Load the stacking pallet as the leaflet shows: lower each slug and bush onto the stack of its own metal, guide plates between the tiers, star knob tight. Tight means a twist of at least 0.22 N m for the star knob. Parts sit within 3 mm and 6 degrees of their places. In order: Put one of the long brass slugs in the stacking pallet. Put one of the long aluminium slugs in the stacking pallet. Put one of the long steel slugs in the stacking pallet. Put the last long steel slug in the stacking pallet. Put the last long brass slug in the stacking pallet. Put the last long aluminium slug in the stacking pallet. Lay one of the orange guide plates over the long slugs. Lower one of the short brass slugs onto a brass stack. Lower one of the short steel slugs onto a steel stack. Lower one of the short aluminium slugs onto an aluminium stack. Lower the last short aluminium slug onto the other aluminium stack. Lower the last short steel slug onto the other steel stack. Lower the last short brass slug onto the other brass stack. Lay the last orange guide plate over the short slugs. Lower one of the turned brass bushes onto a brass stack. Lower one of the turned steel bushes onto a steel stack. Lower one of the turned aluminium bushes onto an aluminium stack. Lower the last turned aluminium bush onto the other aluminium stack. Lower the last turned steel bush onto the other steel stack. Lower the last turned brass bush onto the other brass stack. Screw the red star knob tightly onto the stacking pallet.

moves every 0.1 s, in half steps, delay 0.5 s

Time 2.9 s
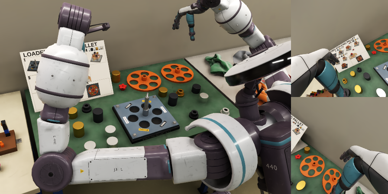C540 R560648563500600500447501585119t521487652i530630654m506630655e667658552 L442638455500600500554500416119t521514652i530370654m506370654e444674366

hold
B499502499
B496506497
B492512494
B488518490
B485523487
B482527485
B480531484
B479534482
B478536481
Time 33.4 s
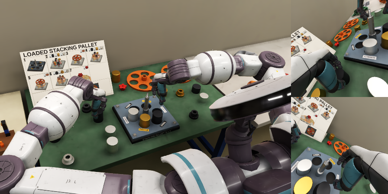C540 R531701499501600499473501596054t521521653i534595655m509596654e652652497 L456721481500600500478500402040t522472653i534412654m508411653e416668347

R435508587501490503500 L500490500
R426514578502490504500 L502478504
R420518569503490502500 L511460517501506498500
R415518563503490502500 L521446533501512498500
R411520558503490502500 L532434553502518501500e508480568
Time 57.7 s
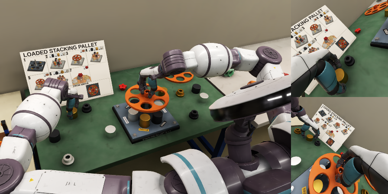C540 R516692487500600500440500580021t522538653i534578654m508582654e643647498 L424725485500600500503500400061t521483653i534401654m509401654e416669345

R500534500
R500528500
R500520500
R499514502
R500510500
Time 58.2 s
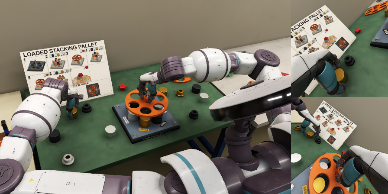C540 R516702487500600500440500580021t522538653i534578654m508581654e643652498 L424725485500600500503500400061t521483653i534401654m509401654e416669345

R500510500
hold
hold
hold
Rt501516496i499494498m500491497 Lt500495500i500503500m500503500
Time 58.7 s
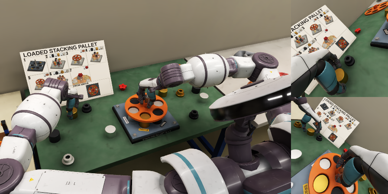C540 R516708487500600500440500580021t522538653i534578654m508581654e643655499 L424725485500600500503500400061t521483653i534401654m509401654e416669345

Rt500501500i500500501m500499500 Lt500492500i500507500m500507500
Rt500499500i500501500m500501500 Lt500489500i500510500m500510500
R500502500 Lt500489500i500511500m500511500
Rt500500499i500501499m500501499 Lt500499500i499500500m500501500
R500498500i500501500m500501500 Lt501489498i499502499m500503498
R500490500t500496500i500505500m500505500 Lt502476494i499508498m500509496
R500476500t500490500i499510500m500510500 Lt503468491i499513497m500513495
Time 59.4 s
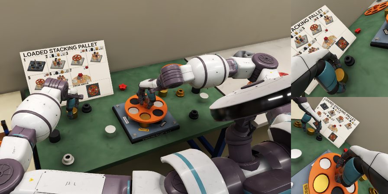C540 R516709487500600500440500580024t522536653i534579655m508582654e643656499 L424725485500600500503500400052t521478653i534405654m509406654e416669345

R500456500t500486500i499513500m501512500 Lt502471492
R500438500t500488500i500511500m501510500 Lt502468491i498516497m499517495
R502428501t500494500m501504500 L502490501
R507432504500502500500 L506480499500498500500
R522450517500506500500m500498500 L521468497500496500500
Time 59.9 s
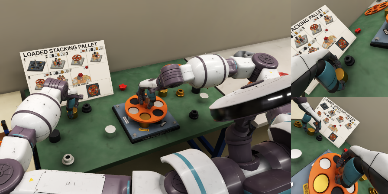C540 R516707487500600500440500580030t522534653i534582654m508586654e643654499 L424725485500600500503500400042t522472653i533411654m509410654e416669345

R539472531500510500500e538482494 L540458493500492500500
R559494549500514500500m500499501e555494493 L567448489502488501500e499482497
R571514559500518500500e565508493 L588444487500484500500e500480500
R578526567500520500500 L599444484500482500500e501482510
R579532569500520500500 L602452484499480502500e502484523
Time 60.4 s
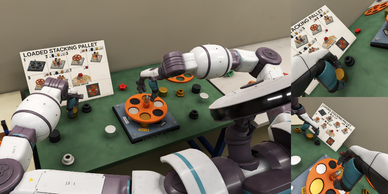C540 R517691488499600500441500581055t521521653i534595654m509597654e645646498 L425724485500600500505500400041t522472653i533412654m508410654e416668345

R579532569500520500500 L602452484499480502500e502482530
R579530569501522498500 L605452483498480499500e502486537
R580532568501522498500 L606454482498480499500e503484545
R580532568500520500500 L605458483498480499500e507480558
R579530569500520500500 L608460486497480501500e510476572
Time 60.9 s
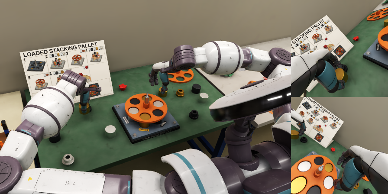C540 R534693503500600500454500589054t521521653i534595654m509596655e663649495 L446711481500600501518501402041t522472653i533412654m508410654e416664346

R580532570500522500500 L611468485497480501500e513480581
R579532569501522498500 L612474483499480502500e519480590
R580532568501522498500 L610482482497480501500e525478596
R580530568502522501500 L609496484497480501500e534482607
R579528569502520501500 L604510485497480501500e538486605
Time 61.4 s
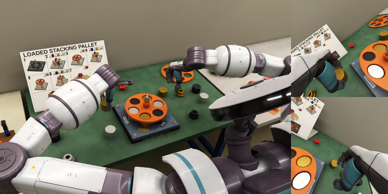C540 R555702521500600499472501596054t521521653i534595654m509596655e680654490 L473700477500600501537501407041t522472653i533412654m508410654e418660359

R573530563501518498500 L587518486497484501500
R565528558501518498500 L564516490497488501500
R549526542503514499500 L536520493497494501500
R532520528502508501500 L516516498
R516518513500504500500 L504508498
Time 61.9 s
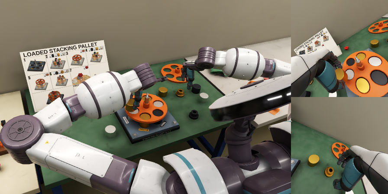C540 R575709538500600499490501600054t521521653i534595654m509596655e690658485 L500696473500600501553501415041t522472653i533412654m508410654e423656379

R505516503501502498500 L501502498
L500498500
R501502498
hold
hold
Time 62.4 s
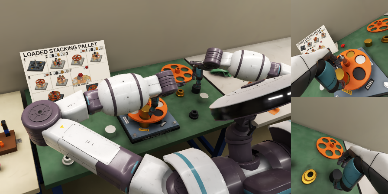C540 R591717552499600499504501600054t521521653i534595654m509596655e697662481 L515702471500600500560500420041t522472653i533412654m508410654e430657395

Rt500498501i500502501m500502500
R501504498t500496501i500504501m500504500 L500496500
R503508499t500496500 L499498502
R504510501i500502500
R504510501 L501498503
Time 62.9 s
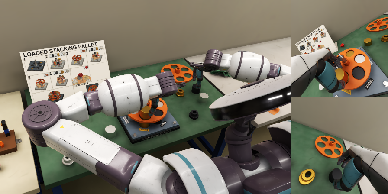C540 R591719552500600500505500600054t521521653i534595654m509596655e697662481 L515702471500600500560500420041t522472653i533412654m508410654e430657395

R503510499 L502500501
R501510498 L500502500
R500508500 L501502498t501468490
R500508500 L501502498
R500510500 L501502498
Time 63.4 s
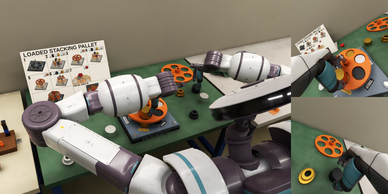C540 R592721552500600500505500600062t521517653i534599655m509599655e697663481 L515703471500600500560500420041t522472653i533412654m508410654e430658395

R500510500 L500502500
R500508500 L500502500
R501508498 L500502500
R501510498 L500502500
R500510500 L500504500
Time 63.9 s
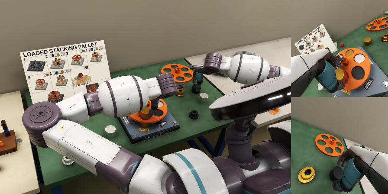C540 R592723552500600500505500600062t521516653i534599655m509599655e697664481 L515704471500600500560500420040t521472653i533412654m508410654e430659395

R500508500
hold
hold
hold
Rt500504500i500496499m500496499 L500506500t501484497i499508499m500509498
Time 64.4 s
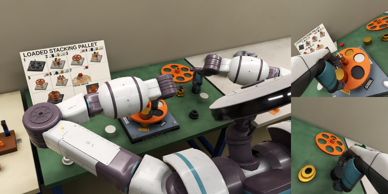C540 R592726552500600500505500600062t521516653i534599655m509599655e697665481 L515705471500600500560500420040t521472653i533412654m508410654e430659395

Rt500508500i500493499m500492499 Lt500501500i500501500m500501500
Rt500511500i500490500m500490500 L500504500i500499500m500499500
Rt500511500i500489500m500489500 L500502500
Rt500501500i500499500m500499500 Lt500500499i500499500m500499500
Rt501511498i499497499m499496498 L499498497i500499500m500499500e498494499
Rt502524494i498491498m499490496e500496500 L498490499t500504500i500495500m500495500e498488499
Rt503532491i498486497m499486495 L500478500t500507501i500493500m500494500e502486501
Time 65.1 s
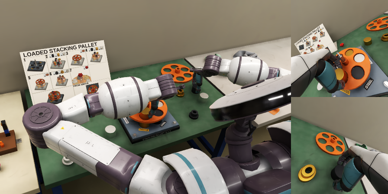C540 R592727552500600500505500600052t521521653i534594654m509594654e697665481 L515705471500600500560501420043t521474653i533412655m508409654e430660395

Rt503529492 L498460499t500505501i500494500m501495500e501478498
R500496500t503531491i498483496m500483495 L495452497500502500500i500498500m501499500e497474491
R500488500 L483458493500508500500t501500500i500501500m501502500
R497478498 L467476488500516500500t501499500
R487466487 L450496481500524500500m500502500
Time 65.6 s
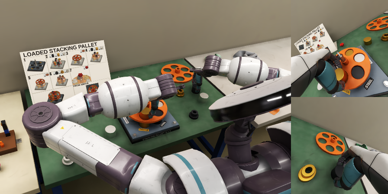C540 R592727552500600500505500600042t521527653i534590654m509590654e697665481 L515705471500600500560500420047t521475652i534409655m508407654e430659395

R477458470 L436514477501532498500
R462446453 L428530474501536498500e459528374
R451442441 L425540472501536498500e464528366
R442442432 L424544473501536498500e473528367
R439446426 L424548473501538498500e483524371
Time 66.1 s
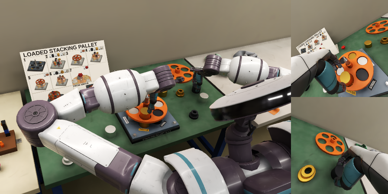C540 R592725552500600500505500600041t522528653i533589654m509589654e697663481 L510695470499600500553500415055t521480653i534405655m509404654e425655384

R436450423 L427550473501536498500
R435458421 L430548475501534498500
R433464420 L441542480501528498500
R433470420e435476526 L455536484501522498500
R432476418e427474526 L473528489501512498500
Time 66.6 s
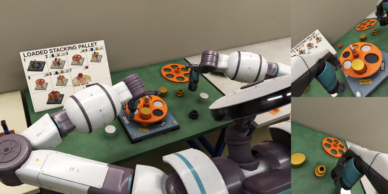C540 R580712538500600500505500600041t522528653i533589654m509589654e690658485 L490704463499600500523500403054t521479653i534405655m509405654e417662350

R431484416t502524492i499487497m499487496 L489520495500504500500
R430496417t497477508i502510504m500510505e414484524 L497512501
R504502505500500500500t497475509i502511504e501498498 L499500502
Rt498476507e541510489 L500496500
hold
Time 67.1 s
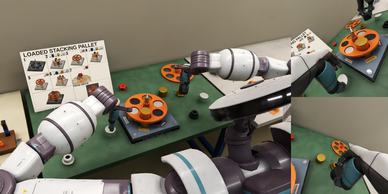C540 R564703519500600501505499600023t522539651i533582653m509583652e678654490 L476715458500600500497500400054t521479653i534405655m509405654e416665333

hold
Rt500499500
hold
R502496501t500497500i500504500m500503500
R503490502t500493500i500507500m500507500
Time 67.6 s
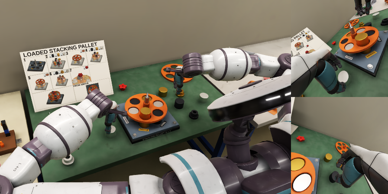C540 R557701510500600501505499600030t521533653i534584654m509584654e670652493 L475717457500600500495500400054t522479653i534405655m509405654e416666331

R504498505t500490500i500510500m500510500
R508514510t500489500i500511500m500511500
R513538516t500491500i500509500m500508500
R518556519
R518566519
